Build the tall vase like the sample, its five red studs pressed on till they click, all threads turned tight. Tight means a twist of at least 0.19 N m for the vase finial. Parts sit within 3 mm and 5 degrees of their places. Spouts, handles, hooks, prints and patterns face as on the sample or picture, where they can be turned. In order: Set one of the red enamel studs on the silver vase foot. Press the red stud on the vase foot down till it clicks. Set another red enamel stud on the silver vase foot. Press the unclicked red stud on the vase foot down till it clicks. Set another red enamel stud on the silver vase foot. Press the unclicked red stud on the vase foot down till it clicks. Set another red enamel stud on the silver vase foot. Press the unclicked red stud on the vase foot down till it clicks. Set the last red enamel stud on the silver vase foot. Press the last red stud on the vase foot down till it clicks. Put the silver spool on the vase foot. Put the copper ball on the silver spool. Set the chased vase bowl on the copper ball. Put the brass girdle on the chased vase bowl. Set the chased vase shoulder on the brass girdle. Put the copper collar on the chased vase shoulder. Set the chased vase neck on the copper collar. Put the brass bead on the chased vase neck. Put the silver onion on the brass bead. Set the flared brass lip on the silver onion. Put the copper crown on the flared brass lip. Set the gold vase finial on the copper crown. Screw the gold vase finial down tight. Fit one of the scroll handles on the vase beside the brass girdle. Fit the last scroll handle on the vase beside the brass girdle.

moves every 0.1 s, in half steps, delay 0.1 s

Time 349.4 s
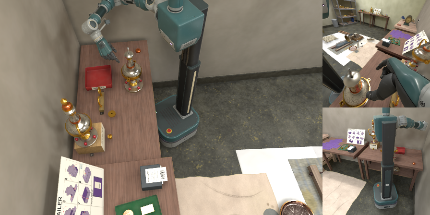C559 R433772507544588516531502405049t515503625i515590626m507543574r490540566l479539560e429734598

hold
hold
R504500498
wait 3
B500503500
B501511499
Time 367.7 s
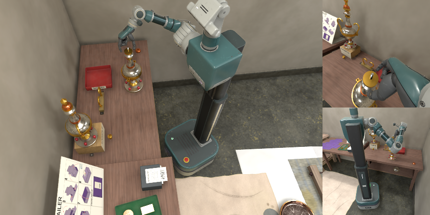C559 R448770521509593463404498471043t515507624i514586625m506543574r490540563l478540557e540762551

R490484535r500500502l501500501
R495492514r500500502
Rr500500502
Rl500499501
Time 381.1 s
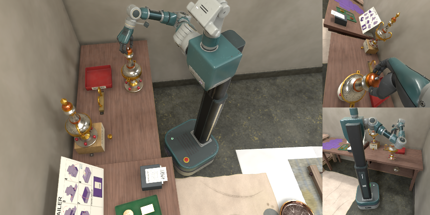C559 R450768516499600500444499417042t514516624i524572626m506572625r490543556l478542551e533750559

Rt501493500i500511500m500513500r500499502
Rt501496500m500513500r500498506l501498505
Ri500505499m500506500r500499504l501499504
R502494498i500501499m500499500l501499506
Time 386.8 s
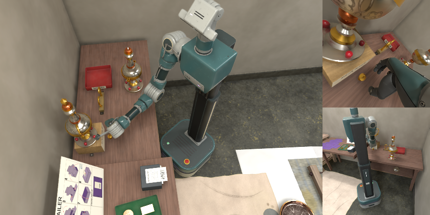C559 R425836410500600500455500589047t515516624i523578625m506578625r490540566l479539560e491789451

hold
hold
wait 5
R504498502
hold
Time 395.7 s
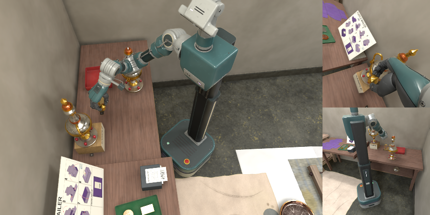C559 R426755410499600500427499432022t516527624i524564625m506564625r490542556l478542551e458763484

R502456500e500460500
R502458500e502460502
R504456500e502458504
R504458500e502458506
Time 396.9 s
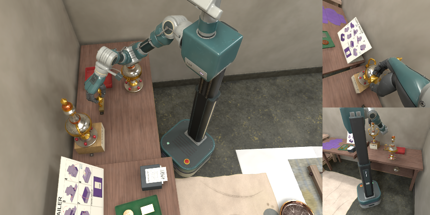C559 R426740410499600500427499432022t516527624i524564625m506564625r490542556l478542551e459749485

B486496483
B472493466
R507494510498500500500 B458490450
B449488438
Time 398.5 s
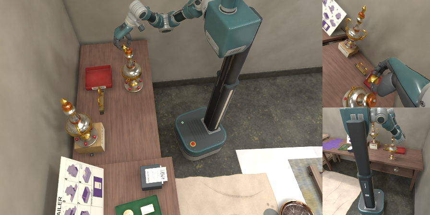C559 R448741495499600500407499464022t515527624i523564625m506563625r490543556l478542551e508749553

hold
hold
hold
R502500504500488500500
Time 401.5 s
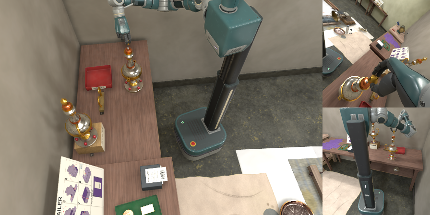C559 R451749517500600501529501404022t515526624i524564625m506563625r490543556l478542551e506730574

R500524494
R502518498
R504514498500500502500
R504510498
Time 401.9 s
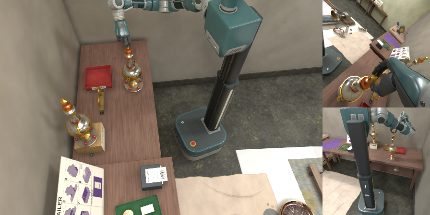C559 R450754516500600500529500404022t515526624i524564625m506563625r490543556l478542551e507731574

R504504500
R502502500
hold
hold
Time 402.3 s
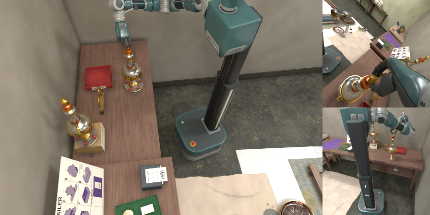C559 R450756516500600500529500404022t515526624i524564625m506563625r490543556l478542551e508732574

hold
R504502498
R504506498500506500500
R504506500500536500500
R504500500500572500500
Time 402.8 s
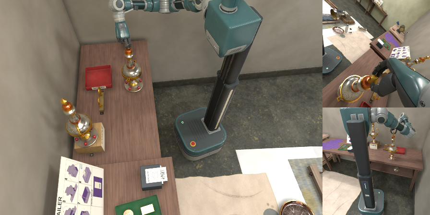C559 R450757516500600500525500403022t515526624i524564625m506563625r490543556l478542551e510733575

R504500500500594500500
R504500500500606500500e564512536
R504500500500610500500
R504500500500610500500e545526507
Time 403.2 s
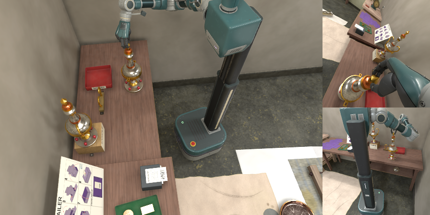C559 R450757516500600500466500406022t514527624i524564625m506564625r490543556l478542551e520734582

R504500500500610500500
R504500500502610500500t503519495e506544466
R504500500502610500500
R502500498500610500500
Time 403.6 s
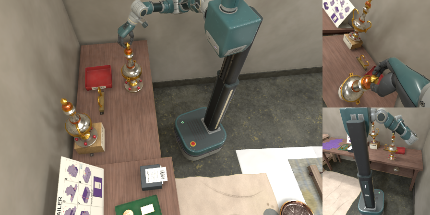C559 R450757516500600500405500469022t515527624i524564625m506564625r490543556l478542551e525743577

R504500498500604500500
R504500498502590500500t501515496i499494498m500490495
R504500498502554500500t500505499i500498500m500496499
R504500498502520498500t500499500i500501500m500501500
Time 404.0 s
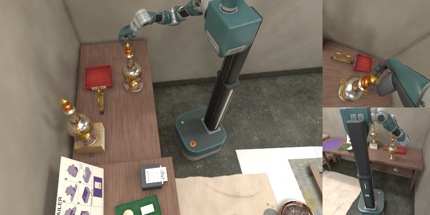C559 R449757516499600499407499536023t515526624i524564625m507564625r490543556l478542551e518750563

Rt501499500i500502500m500501500
Rt501498500i500502500m500502500
Rt500498500i500502500m500502500
Rt500497500i500503500m500503500
Rt500499500
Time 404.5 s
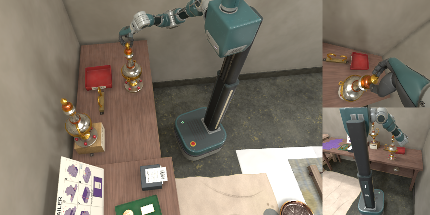C559 R450757516500600500408500540029t515524624i524567625m507567625r490543556l478542551e518751563

R504498498500494502500m500502500r500499502l500499502
R504500500500464500500i500501500r500497504
R504500500500430500500m500501500r500498506l501498506
R504498502500408500500i500501500r500499504l501499503
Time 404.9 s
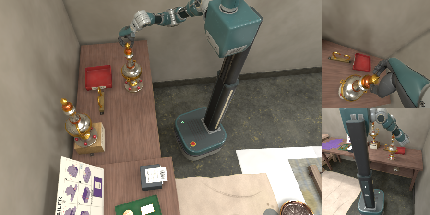C559 R450757516500600500403500523032t515523624i524569625m507569625r490541559l478541553e519750565

R504496500498396500500
R502496498498390500500r500500502l501499503
R502496498498388502500e507446550
R502496498498388502500r500500502
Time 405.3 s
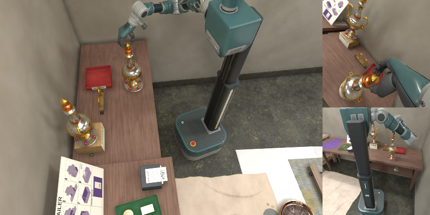C559 R450757516501600501414501449032t515523624i524570625m507570625r490540563l479539557e526739581

R502496498498388502500r500500502l500500502e470466508
R500496498498390500500r500500502
R502496498498390500500
R502496498498388500500
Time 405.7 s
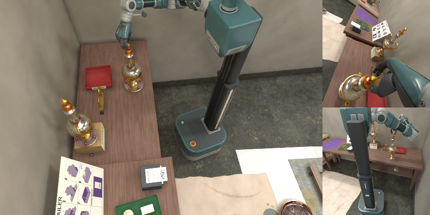C559 R450757516500600501478501402032t515523624i524570625m507570625r490540565l479539560e519732583

R504496498498390500500
R504496496500400500500e431482448
R504496498500414500500t500503500i500498500m500498500e440464466
R504496500500448500500t500505500i500495500m500495500
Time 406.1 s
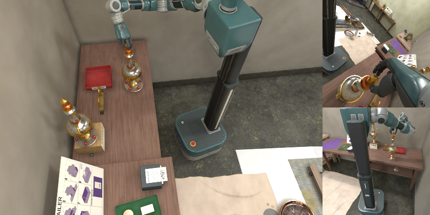C559 R450757515500600500558500419032t515523624i524570625m507570625r490540566l479539560e501727571

Rt500501500
Rt500499500i500495500m500495500
Ri500495500m500495500
Ri500495500m499500500
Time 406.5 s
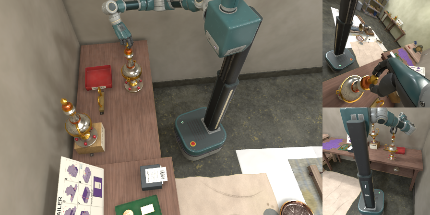C559 R450756516500600500564500423026t515523625i524564625m507564625r490540566l479539560e500726571

Ri500497500m500501500
R502500500t501510498i499498499m500497498l500500499
Rt501517496i498495498m500493497r500500497l501500497
Rt501511498i499496499m500495499
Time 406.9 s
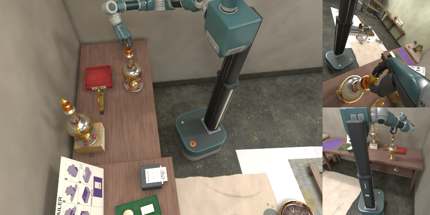C559 R450757516500600500564500423024t515525624i524563625m506564625r490540565l479539559e500726571

R504500498500506502500t501511497i499494498m500494498r500500497e503490510
R504500498500534502500t501513497i499493498m500493498r500500497l501500497e518482533
R504500500500566500500t501515497i499492498
R502500502500588500500t501516496i499493498m499493498r500500497
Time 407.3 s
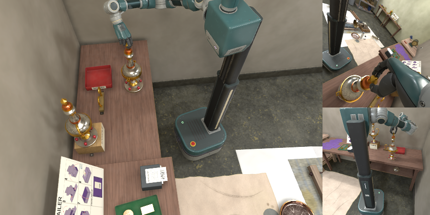C559 R450757516500600500544500410023t515525624i524563625m507563625r490540561l479539555e504723577

R502500502500600500500t502518495i498492497m499492497r500501497l500500498
R502500500500606500500t503520495i498490497m499490496l500500498
R502500500500606500500t503520494r500501497
R502500500500596502500l500501498
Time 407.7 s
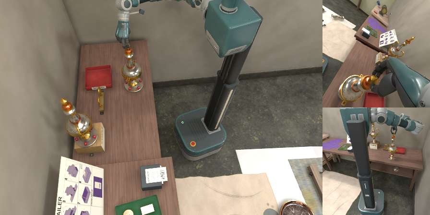C559 R450757516500600500480500402022t514526624i524563625m506564625r490541559l479539553e515718588

R502500500500586502500i498489496r500501498e526436534
R502500500500584500500
R504502500500584500500
R504502500500586500500r499501499l500501500
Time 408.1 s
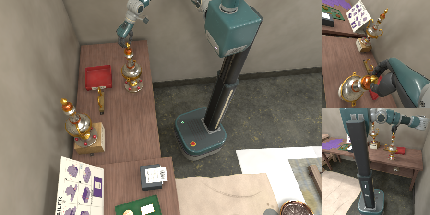C559 R450757516500600500420500440022t514526624i524563625m506564625r490542556l479540551e521707595

R502502500502592500500
R502502500502600500500
R502500500502598500500
R504500500502586500500
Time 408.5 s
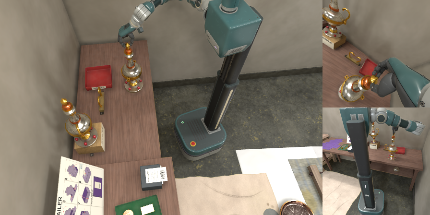C559 R449757516500600499400500505022t515526624i524563625m506563625r489543556l478541551e516723586

R504500500502554500500
hold
hold
Rt503514497i499492498m500492497l500501499
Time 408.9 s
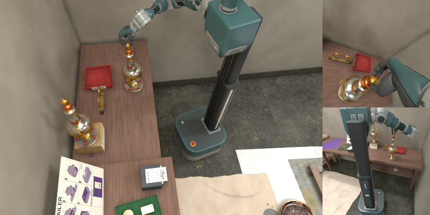C559 R449757516499600499404499528022t515526624i524563625m506563625r489543556l478541551e513729580

Rt502511497i499493498m500494497
Rt500504499i500497499m500497499l501500500
Rt499500500i499500500m500501500l500499501
Rt499499500i500501500m500501500
Rt500499500i500502500m500502500
Rt500498500i500502500m500502500
Rt500497500i500503500m500503500
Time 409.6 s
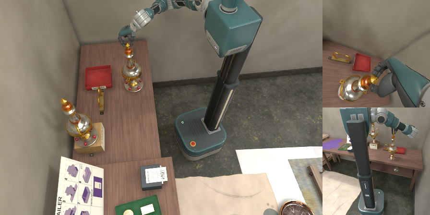C559 R449757516499600500404500528027t515524624i524566625m506566625r489543556l477541551e513729580

Rt500498500
R502498498500498500500t500501500r500500501
R502498498500470500500t500501500i500502500m500502500r500499502l501499504
R502498500500436500500r500498506l501499503
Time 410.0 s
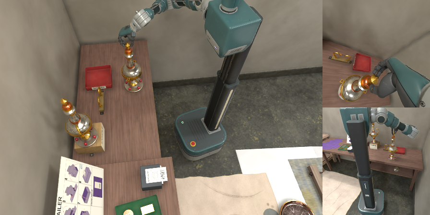C559 R449757516500600500403500525031t515523624i524568625m506568625r489542556l477541552e513729580

R504498500500412500500r500499504l502498504
R506498500498400500500m500501500l501498503
R504496496498404502500i500501500r501498503l501499503
R502494496498412502500r501498503e510422527
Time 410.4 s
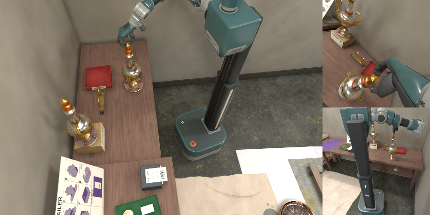C559 R450757517501600501408501462032t515523624i524570625m506570625r490541561l479538556e520714592

R500496496498418502500r500499503
R500496498498420502500l500500501
R502498498498418500500r500501502l500500501
R502498498498410500500l500500501
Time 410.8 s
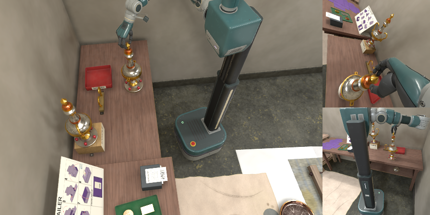C559 R450757516500600501452500412033t515523624i524570625m506570625r490540565l479538558e519708594

R504498496500400500500l500501501
R506498496500396500500
R506498496500394500500
R504498496500400500500e434524432
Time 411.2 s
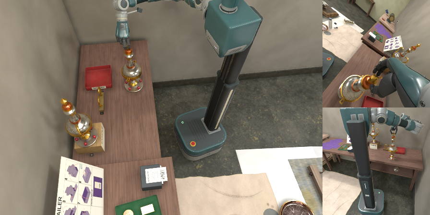C559 R450757516500600500524500403033t515523624i524570625m506570625r490540566l478539559e508720582

R504498498500410500500i500499500m500499500
R504496500500440500500t500504500i500495500m500495500
R504498500502474502500
Rt500499500i500495500m500495500
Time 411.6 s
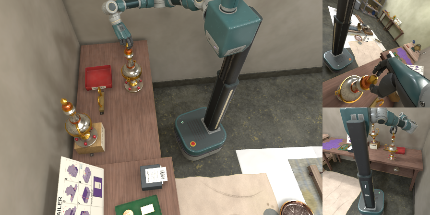C559 R450757516500600499564499423029t515524624i524568625m506568625r490540566l478539559e500721574

Ri500495500m500495500
Ri500495500m500495500
Rm500501500
Rt501507499i499497499m500498499
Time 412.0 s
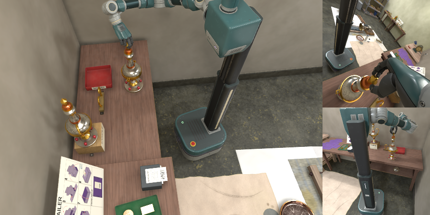C559 R450757516499600500564500424026t515522624i524563626m506563626r490540566l478539559e500721573

Rt501516497i498494497m500494497r500500497l501500498
Rt501516496i498493497
R504498500500502500500t501515497i499491497m500493497l501500497
R504498498500524500500r500500497
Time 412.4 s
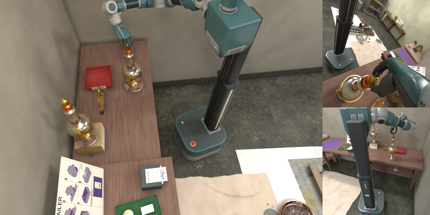C559 R450757516499600500564500423023t515526624i524564625m506563625r490540563l479539558e500721573

R504500498500558500500m500492497l501500498
R504500500500584500500r500500497l500500498
R502500502500598500500t502516496r500500497l500500498
R502500502500604500500t504518495i498490497m499491496l500500498
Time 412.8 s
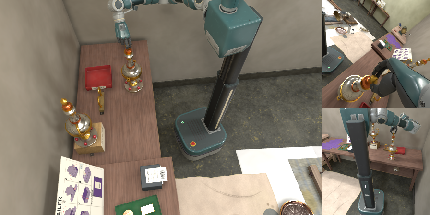C559 R450757516500600500514500401022t513526624i525563625m506563625r491540560l479539555e510718584

R502500502500606500500t504520495i497489497m499489496r499501497l500501498e558430565
R502500500500598500500l500501498
R504500500498586502500
R504500500500580502500i498487496r500501499l500501499
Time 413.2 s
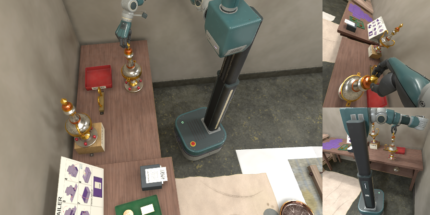C559 R450757516500600500446500416022t514527624i524564626m506563625r490541557l478541552e519704595

R504502500500582500500t503519494l500501499
R504502500500584500500e502520496
R504502500502590500500r500502499
R504502500502598500500
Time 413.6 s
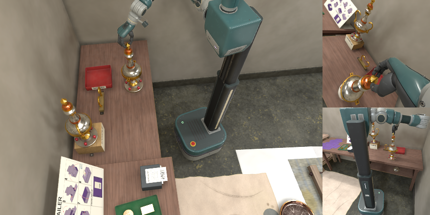C559 R450757516500600500407500462022t514527624i524563626m506563625r490542556l478541551e520708594

R502502500500600500500
R502502500500592500500
R504500500502568500500t502510498i499494498m500495498
R504500498504534500500t500501500i500501500m500501500
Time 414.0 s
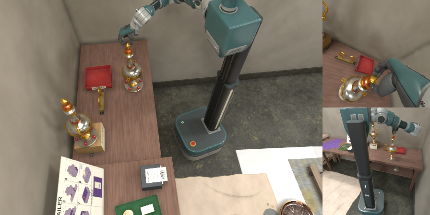C559 R449757516499600499403499524022t514526624i524563626m506563625r490543556l478542551e513725583

Rt500499500
Ri500502500m500502500
Rt501498500i500502500m500502500
Rt501498500i500503500m500503500
Rt500496500i500504500m500504500
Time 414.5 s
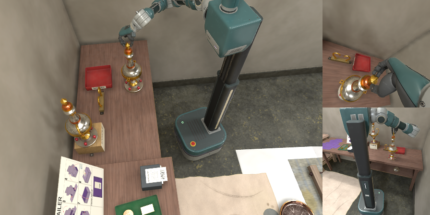C559 R449757516499600500404499528027t514524624i524566626m506566625r490543556l478542551e512727581

Rt500498500i500505500m500504500r500499502l500499501
Rt500501500r500498504
Ri499501500r500497505l501498505
R502500500500482500500r500499506l501499503
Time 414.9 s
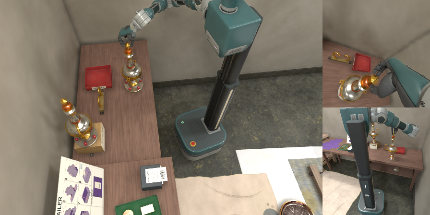C559 R449757516499600500404499528034t514522624i524571626m506570625r490541559l478541552e512727581

R504500500500450500500
R504498500500422500500r500500504l500500502
R506498500500404500500
R504498498498402500500
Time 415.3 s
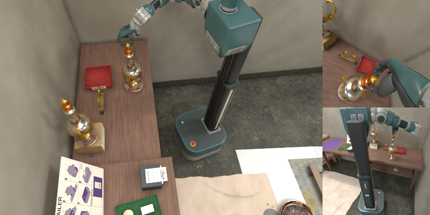C559 R449757516500600500400500496032t515523624i523570626m506570625r490541564l479540555e517718589

R504496496498410500500r500500501l500500502e514416529
R500496496498418500500
R500496496498422500500l500500502
R502498498498422502500
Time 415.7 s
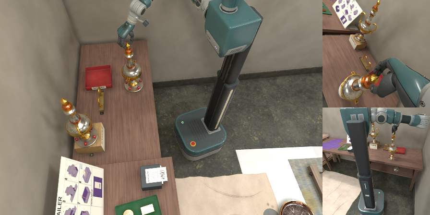C559 R450757516500600501424501435032t515523624i523570626m506570625r490540566l478539558e520703596

R504498498498418502500
R504498498500408500500
R504498496500400500500
R504498496500394500500
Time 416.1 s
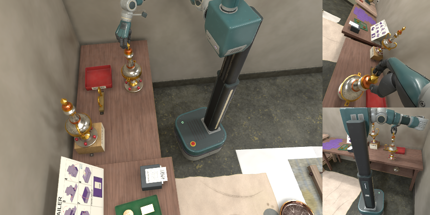C559 R450757516500600500475500403032t515523624i523570626m506570625r490540566l478539559e516710592

R506498496500394500500e434538432
R506498498500404500500
R506498500502420500500t500503500i500495500m501496500
R506498500502454500500t500504500i500494500m501495500
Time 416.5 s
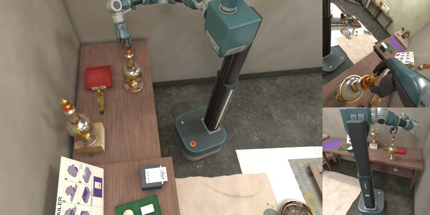C559 R450757516500600499553499415032t515523624i523570626m506570625r490540566l478539559e501720575

R504498500502484500500t501500500i500494500m500495500
R504500500t500499500i500494500m500494500
Rt500499500i500498500m500494500
Ri500499499m500497500
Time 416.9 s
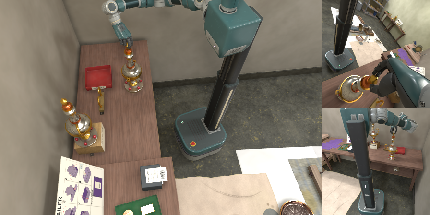C559 R450757516500600499564500423026t515523624i524564626m506564626r490540566l478539559e500720574

Rt501510498i500495498m500497498r500500499
Rt501518496i499491498m499495497r500500497l501500498
R502500500500508500500i499491498m499494497
R504500500500538500500i499491497m500493497r500500497l501501497
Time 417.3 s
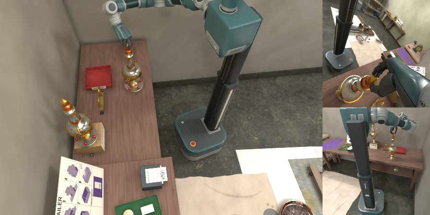C559 R450757516500600500564500423023t515525624i524563626m506563625r490540564l479539558e500720574

R504500500500568502500i498490497r500500497
R502500500500590502500t502518496i498490497m500492497l500500498e558468569
R502500500500602500500t504520495i498489497m499491497r500500497l500500498
R502500502500604500500t504522494i498488496m499490496l500500498
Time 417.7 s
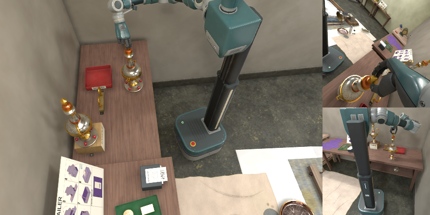C559 R450757516500600500517500401022t514526624i524563626m507563625r490540561l479540555e511714587

R502500502500602500500r500501497l500501498
R502500500500592500500i498487496l500501498
R504500500500584502500t504520494r499501498l500501498
R504500500500580502500
